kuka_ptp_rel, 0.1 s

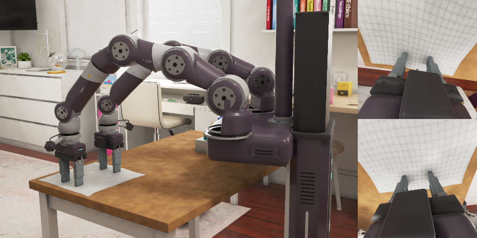R joints -30 65 0 68 0 46 -45, 524 74 13, 0 0 -100, 97 -26 0, 55. L joints 5 57 7 75 0 40 -110, 567 234 14, 0 0 -100, -97 26 0, 54. Torso joints 593. Base. Camera -252 1342 465, 37 -91 -19, -93 -37 -2

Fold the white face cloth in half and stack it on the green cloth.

R: GRIP(54.4)
L: GRIP(53.8)
